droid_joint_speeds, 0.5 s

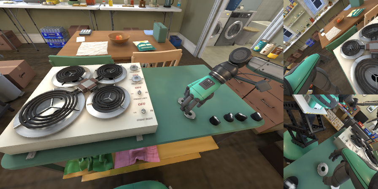R joints 76 83 -63 111 123 -82 -79, 405 -284 850, 1 0 -100, -25 97 0, 59, tips 15 10 125, 24 84 125, 6 84 125, -10 40 66, -22 39 60. L joints 89 82 -47 109 81 -84 25, 516 380 1024, 0 0 -100, -100 0 0, 96, tips 15 12 123, 21 -106 124, 4 -106 125, -13 -107 122, -28 -104 102. Torso joints 155. Base. Head -10 33. Camera 192 -16 1194, 67 -14 -73, -17 -98 4

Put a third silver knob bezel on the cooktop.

[-0.04, 0.02, -0.02, 0.00, 0.00, 0.03, -0.07, 0.39, 0.000, 0.000, 0.000, 0.000, 0.000, 0.000, 0.000, 0.000, 0.000, 0.000, 0.000, 0.000, 0.000, 0.000, 0.000, 0.00, 0.00, 0.00, 0.00, 0.00, 0.00, 0.00, 0.00, 0.000, 0.000, 0.000, 0.000, 0.000, 0.000, 0.000, 0.000, 0.000, 0.000, 0.000, 0.000, 0.000, 0.000, 0.000, 0.000, 0.000, 0.000, 0.000, 0.00, 0.00]
